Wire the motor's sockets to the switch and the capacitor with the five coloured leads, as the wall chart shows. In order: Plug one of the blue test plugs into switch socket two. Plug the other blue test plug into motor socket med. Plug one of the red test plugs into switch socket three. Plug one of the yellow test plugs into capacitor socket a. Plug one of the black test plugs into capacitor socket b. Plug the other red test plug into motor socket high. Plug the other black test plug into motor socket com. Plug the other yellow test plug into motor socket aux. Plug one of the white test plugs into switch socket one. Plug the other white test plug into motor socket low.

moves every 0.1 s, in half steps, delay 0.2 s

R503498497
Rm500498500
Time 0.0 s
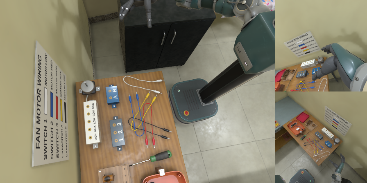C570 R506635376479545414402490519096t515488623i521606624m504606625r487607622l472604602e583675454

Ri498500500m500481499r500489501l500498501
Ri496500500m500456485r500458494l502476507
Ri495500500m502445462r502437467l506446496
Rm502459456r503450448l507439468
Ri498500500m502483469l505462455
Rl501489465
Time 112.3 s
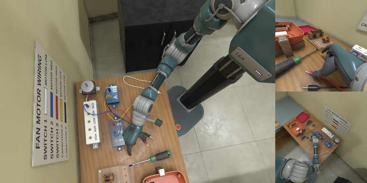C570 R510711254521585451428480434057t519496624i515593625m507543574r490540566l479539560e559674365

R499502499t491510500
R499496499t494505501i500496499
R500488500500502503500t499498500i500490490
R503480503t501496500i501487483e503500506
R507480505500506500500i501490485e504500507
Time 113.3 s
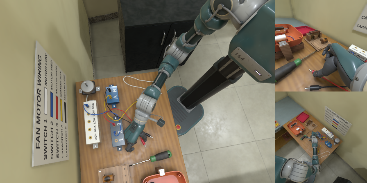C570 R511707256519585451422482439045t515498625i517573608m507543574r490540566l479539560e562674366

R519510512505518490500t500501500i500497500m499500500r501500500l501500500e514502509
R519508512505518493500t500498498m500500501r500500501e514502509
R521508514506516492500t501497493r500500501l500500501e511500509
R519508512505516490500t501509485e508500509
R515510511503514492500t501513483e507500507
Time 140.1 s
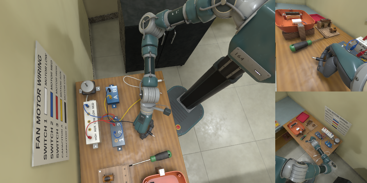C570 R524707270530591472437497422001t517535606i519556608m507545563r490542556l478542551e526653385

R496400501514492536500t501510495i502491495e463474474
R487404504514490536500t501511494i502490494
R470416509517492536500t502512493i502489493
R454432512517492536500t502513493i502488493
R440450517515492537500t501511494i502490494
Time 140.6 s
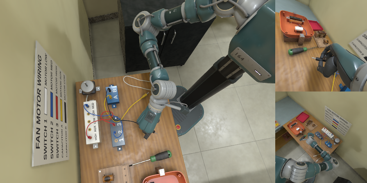C570 R522683271504599484444489418001t517535606i519556608m507545563r490543556l478542551e519648380

R425466522515494537500t501507497i501493497
R417480525517494536500t501506497i501495497
R410492526517494536500
R407500526517494536500t501507497i501494497
R407502526517494536500
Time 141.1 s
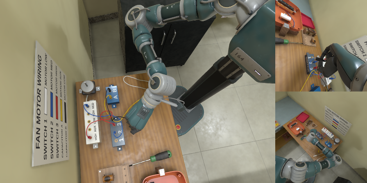C570 R503671277471596499454485412001t517534606i519556608m507545563r490543556l478542551e511639380

R408502527517494536500t501508496i502493496e489470524
R405504527517492536500t501509495i502491495
R405508527518492535500t501511495i502490495
R405512527517492533500t501512494i501489494
R413524526517490533500t501513493i501488493
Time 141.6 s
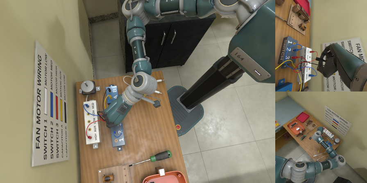C570 R476671285441580510465486407001t518535606i520556608m507545563r490543556l478542551e508632385

R423538525518490535500t502513493
R438552519517490533500
R454562512513490529500
R473564509509492524500e513528491
R490558507506494519500
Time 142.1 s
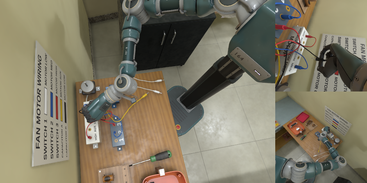C570 R452678292419557516476493403001t517535607i522556608m507545563r490543556l478542551e509632387

R500542503502496511500t503511494i498491494
R503524500t503508496i498494496
R501510499500500503500t503506497i499495498
R501502499i501495498
hold
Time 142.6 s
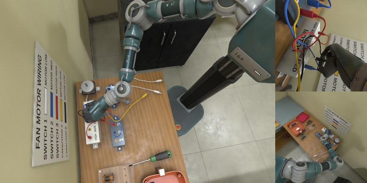C570 R448691293411544515481496402001t518535606i519556608m507545563r490543556l478542551e512638385

hold
R504502499t500507497i501494497
R504504499
R504504499
R503504500
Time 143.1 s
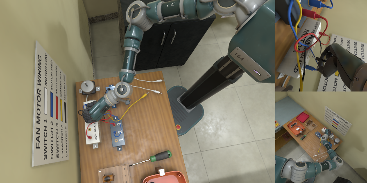C570 R447691293411543515481496402001t518534607i519556608m507545563r490543556l478542551e513639384

hold
R503500500
hold
hold
R503500497
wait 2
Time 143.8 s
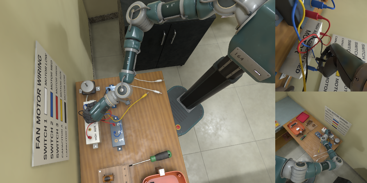C570 R448693293411543515481496402001t518534607i519556608m507545563r490543556l478542551e513640384

R501498499
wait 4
R504502499
R504504499
R503504500
R501504501
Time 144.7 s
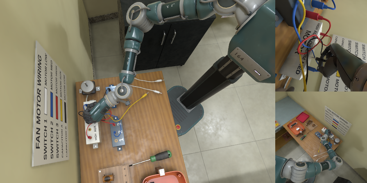C570 R448693293411543515481496402001t517534607i519556608m507545563r490543556l478542551e513640383

R503504500
R503502500
R503500500
hold
hold
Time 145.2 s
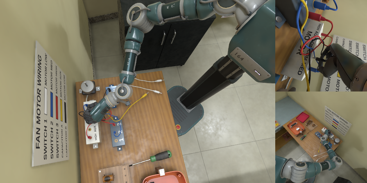C570 R448694293411543515481496402001t517534607i519556608m507545563r490543556l478542551e513641383

R501504501t501510495i501491495
R503508503t502512494i502489494
R503510503499500493500t502514493i503488493
R501512501498500483500t503516491i503486491
R501514501498498480500t504518490i504483489
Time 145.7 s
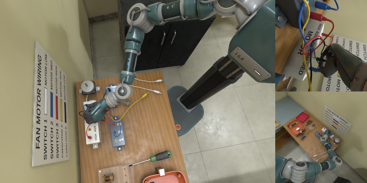C570 R448695293411544515481495402000t516535606i519556608m507545563r490543556l478542551e514641383

R504516502498498483500t504520488i504481487
R504510499498500489500t504522486i505480485
R506510500499500493500t505524484i505478483
R506510500500500494500
hold
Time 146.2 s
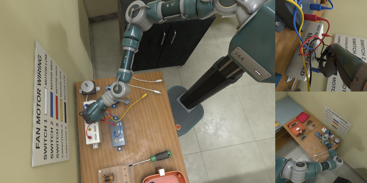C570 R448697293418556513481495402000t516536606i519556608m507545563r490543556l478542551e512638384

hold
R506506500t505522486i505479485
R506502500t504520488i504481487
R504496502t504518489i504483488
R504488502t504517490i504484489
R504482502t503515492i503486491
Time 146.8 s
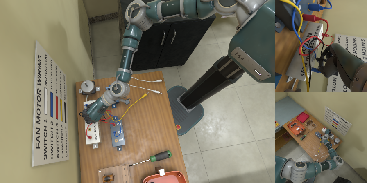C570 R448697293419557513481496402000t516536606i519556608m507545563r490543556l478542551e512638384

R504480499t502512494i502488494
R503484497t502513493i503487493
R500494497t502514492i501486491
R496500493
R494500484t502511494i502489493
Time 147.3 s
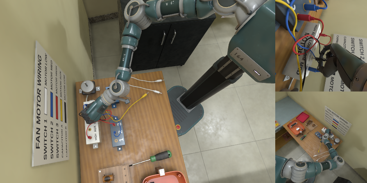C570 R448694293419557513481495402000t517535607i522556609m507545563r490543556l478542551e511636385

R496500484t501507497i501492496
R499500493
R504498504
R508498512i501493496
R509500513
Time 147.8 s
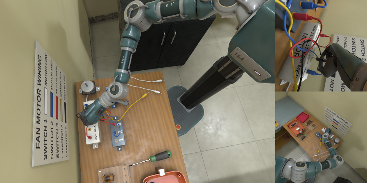C570 R446694290419557513481496402001t517535607i519556609m507545563r490543556l478542551e511637382

R507500510
R505500506
hold
hold
hold
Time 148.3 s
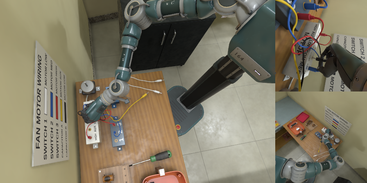C570 R447694293419557513481496402001t517535607i518556609m507545563r490543556l478542551e511636385

R506496500500500506500e500498500
R507496499501500513500
R507496499501500516500
R510498499499500514500
hold
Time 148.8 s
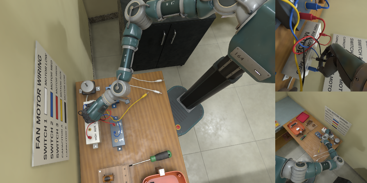C570 R448694293416552513481495402001t517535607i518556609m507545563r490543556l478542551e511637385

hold
hold
R503498500
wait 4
R501500501
R501502501
R501504501500500503500
